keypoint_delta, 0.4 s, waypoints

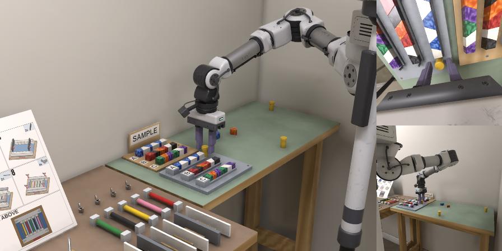R 61 655 1506, 0 100 0, -76 0 65, 35. Base. Camera 701, 0 36 93, 100 -1 0

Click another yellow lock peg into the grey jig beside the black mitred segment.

R511476505501501501500501500 B500500500
